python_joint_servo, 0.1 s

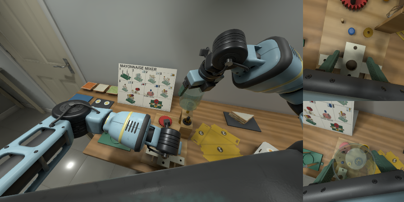R joints 93 54 -63 125 -101 101 61, 424 -233 301, 38 3 -92, 11 -99 1, 92. L joints 87 -3 -103 108 -125 83 91, 296 -112 66, 29 -13 -95, -42 -91 0, 72. Torso joints 510. Base. Head -8 44. Camera 104 -12 579, 71 -10 -69, -14 -99 0
right.servo_j([1.630, 0.934, -1.098, 2.187, -1.765, 1.756, 1.057])
right.gripper.move(0.092)
left.servo_j([1.511, -0.055, -1.799, 1.885, -2.173, 1.444, 1.592])
left.gripper.move(0.072)
torso.move(0.510)
base.move(0.000, 0.000, 0.000)
head.move(-0.141, 0.768)

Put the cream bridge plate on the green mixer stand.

right.servo_j([1.630, 0.935, -1.098, 2.188, -1.764, 1.756, 1.058])
right.gripper.move(0.079)
left.servo_j([1.499, -0.055, -1.809, 1.878, -2.188, 1.433, 1.593])
head.move(-0.140, 0.767)
